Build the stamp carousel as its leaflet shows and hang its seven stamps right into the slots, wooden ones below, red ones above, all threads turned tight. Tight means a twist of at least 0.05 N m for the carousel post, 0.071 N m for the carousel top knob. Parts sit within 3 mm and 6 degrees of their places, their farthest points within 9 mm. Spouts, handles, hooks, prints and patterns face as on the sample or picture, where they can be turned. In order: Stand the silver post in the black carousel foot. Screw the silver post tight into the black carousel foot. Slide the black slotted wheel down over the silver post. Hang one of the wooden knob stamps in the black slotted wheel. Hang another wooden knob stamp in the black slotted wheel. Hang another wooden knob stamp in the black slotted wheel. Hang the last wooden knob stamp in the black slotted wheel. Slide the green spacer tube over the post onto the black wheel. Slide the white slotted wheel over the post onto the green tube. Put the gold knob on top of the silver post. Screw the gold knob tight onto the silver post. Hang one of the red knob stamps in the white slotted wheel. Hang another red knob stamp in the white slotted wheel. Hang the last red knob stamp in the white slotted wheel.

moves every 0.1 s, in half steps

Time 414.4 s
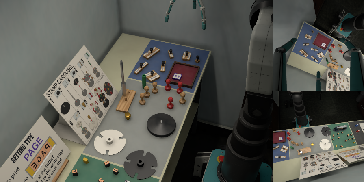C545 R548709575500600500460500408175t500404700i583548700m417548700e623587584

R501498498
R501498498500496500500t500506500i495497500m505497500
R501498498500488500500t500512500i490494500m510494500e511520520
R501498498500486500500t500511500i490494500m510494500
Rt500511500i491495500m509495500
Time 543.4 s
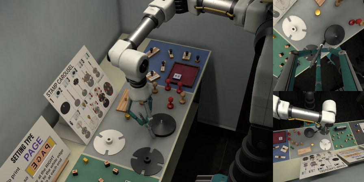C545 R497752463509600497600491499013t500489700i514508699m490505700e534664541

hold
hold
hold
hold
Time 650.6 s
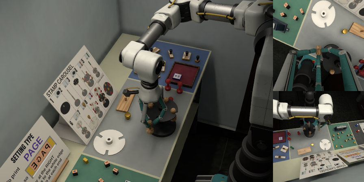C545 R502752463499600500541500591018t500485699i514508699m487507699e539677545

R526500514500496498500
hold
hold
R502498500
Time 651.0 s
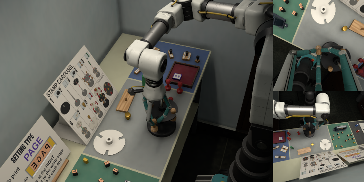C545 R506753465500600499539500592018t500485699i514508699m487507699e541677547

R502498500
Rt500508497i487492495m513494495
hold
hold
R504500501
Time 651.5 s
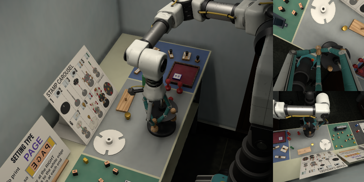C545 R507753466500600500539500592018t500485699i514508699m487507699e541677547

R508502508502500501500
R514506517
R517508527
R520508532
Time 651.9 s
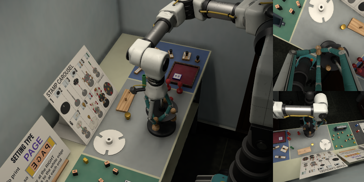C545 R508754469499600500539500592018t500485699i514508699m487507699e543677549

R518508533
R515508529
R511508522
R508508515
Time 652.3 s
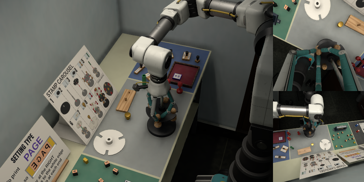C545 R510755473499600500539500592018t500485699i514508699m487507699e548677553

R506508507
hold
hold
hold
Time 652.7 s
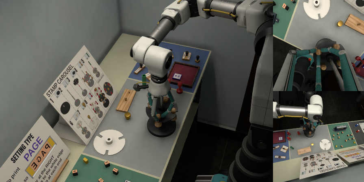C545 R511756474499600500539500592017t500485699i514507699m488507699e549678554

Rt500506498i490495496m509496497
Rt500502499i497498499m503499499
Rt500499500i501500500m499500500
R500500498500502500500t500499500i501501500m499501500
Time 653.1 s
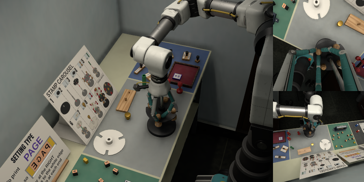C545 R511756474500600500539500592020t500483699i516508699m486507699e549678554

Rt500499500i501501500m498501500
R499498496t500498500i502501500
R501492498t500494500i505503500m494504500
R501484498500498500500t500494501i507505501m491506501
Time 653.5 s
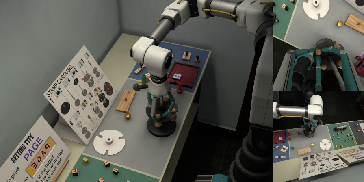C545 R511756474500600500539500592029t500478699i519510699m482510699e548678554

R501466498t500495501i507505501
R497450497i503502501m497502501
R480432494i499500500
R456422496502502500500m501499500
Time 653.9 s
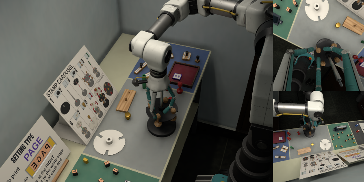C545 R509748474499600500539500592039t500475700i523513700m477513700e548675554

R428422507502504500500
R407432524
R408450554500504500500
R421470584
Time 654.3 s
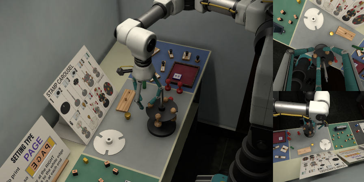C545 R496739479500600501540499591038t500475700i522513700m478513700e544669552

R449488615
R474502635
R497512646
R510518650
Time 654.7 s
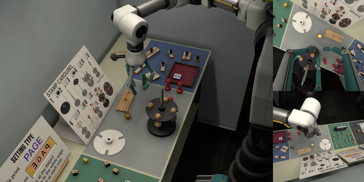C545 R491739497500600500541500591038t500475700i522513700m478513700e553668560

R521524651e598498561
R525528650
R528534647
R528538646
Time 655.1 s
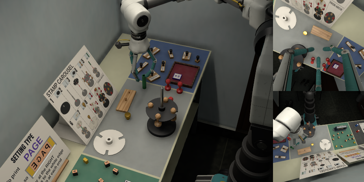C545 R494743521500600500541500591038t500475700i522513700m478513700e568668569

R524550638
R519558627
R514564597
R509560564
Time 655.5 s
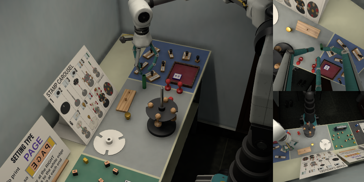C545 R497752541500600500541500591038t500475700i522513700m478513700e579670573

R506550534
R503538514
R501522504
hold
